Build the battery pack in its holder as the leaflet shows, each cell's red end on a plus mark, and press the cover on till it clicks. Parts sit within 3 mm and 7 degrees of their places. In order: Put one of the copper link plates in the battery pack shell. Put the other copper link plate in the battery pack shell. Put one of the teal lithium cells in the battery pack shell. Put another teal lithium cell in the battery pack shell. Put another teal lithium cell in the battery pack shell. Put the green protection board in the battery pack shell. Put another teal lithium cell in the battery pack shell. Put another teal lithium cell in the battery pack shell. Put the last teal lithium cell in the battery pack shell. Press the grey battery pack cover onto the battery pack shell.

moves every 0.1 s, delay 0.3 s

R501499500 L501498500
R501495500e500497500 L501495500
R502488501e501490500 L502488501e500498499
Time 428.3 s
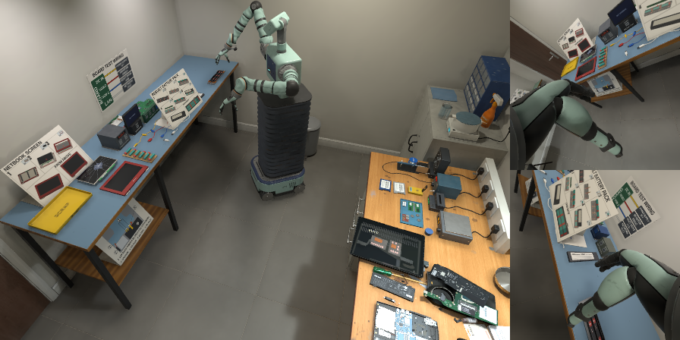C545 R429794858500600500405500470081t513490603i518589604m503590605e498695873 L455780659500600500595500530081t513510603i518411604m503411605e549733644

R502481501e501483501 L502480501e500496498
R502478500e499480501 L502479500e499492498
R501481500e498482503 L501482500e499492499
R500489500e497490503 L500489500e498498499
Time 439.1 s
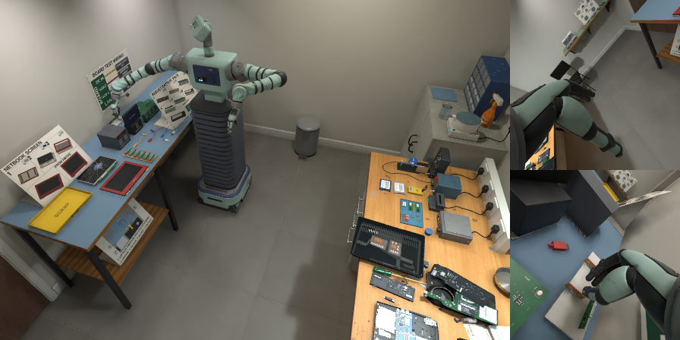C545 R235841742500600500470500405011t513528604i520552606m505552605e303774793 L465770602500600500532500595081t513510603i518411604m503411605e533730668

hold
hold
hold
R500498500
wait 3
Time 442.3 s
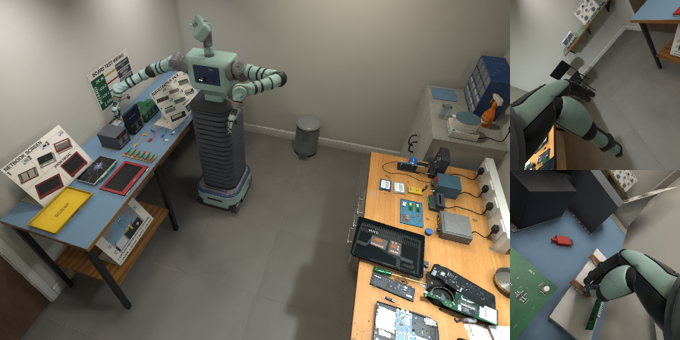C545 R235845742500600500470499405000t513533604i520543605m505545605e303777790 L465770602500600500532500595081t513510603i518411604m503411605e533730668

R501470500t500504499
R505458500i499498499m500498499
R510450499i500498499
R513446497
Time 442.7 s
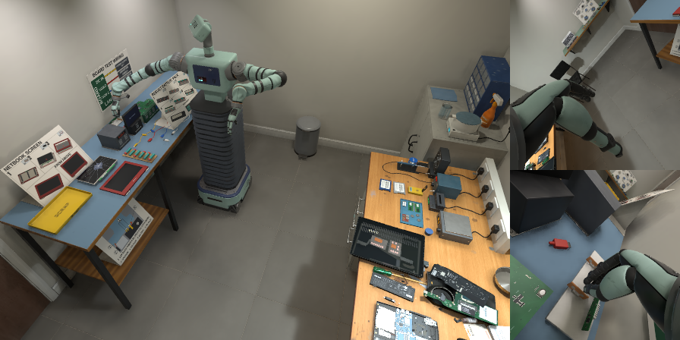C545 R235841742500600499469499405000t513534604i520543605m505545605e303775792 L465770602500600500532500595081t513510603i518411604m503411605e533730668

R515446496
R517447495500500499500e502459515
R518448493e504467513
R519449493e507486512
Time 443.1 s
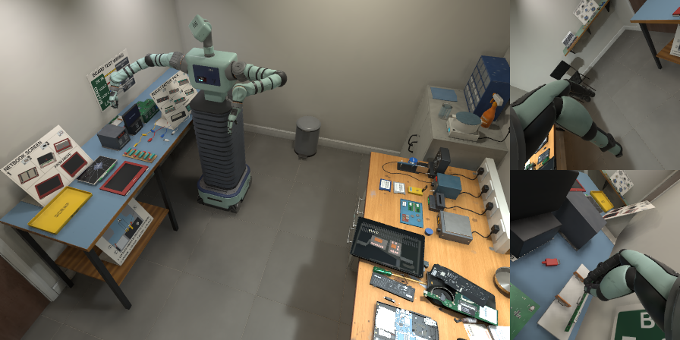C545 R238823741499600500469499405000t513535604i520542605m505544604e303761801 L465770602500600500532500595081t513510603i518411604m503411605e533730668

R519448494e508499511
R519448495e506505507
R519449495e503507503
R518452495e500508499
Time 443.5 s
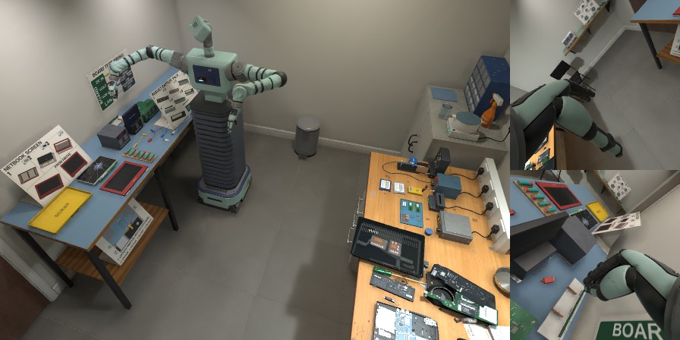C545 R247798738500600500469500405000t513535604i520542605m505544604e306748808 L465770602500600500532500595081t513510603i518411604m503411605e533731668

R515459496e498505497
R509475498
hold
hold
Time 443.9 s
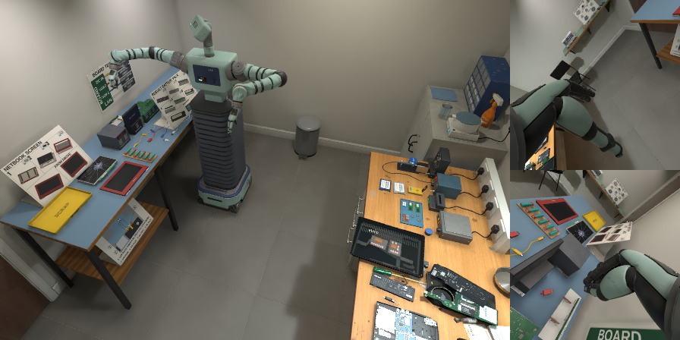C545 R254777736499600500469499405000t513535604i520542605m505544604e308751810 L465770602500600500532500595081t513510603i518411604m503411605e533730668

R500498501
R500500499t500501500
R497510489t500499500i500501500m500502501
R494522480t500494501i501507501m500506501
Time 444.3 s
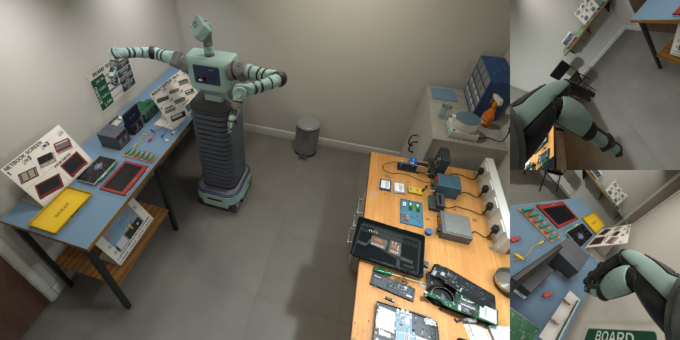C545 R256773735500600500469500405000t513535604i520542605m505544604e307751809 L465770602500600500532500595081t513510603i518411604m503411605e533730668

R491531482t500491501i501511501m500509501
R490538490i500509500
R488541501t500495500
R485542510500500501500
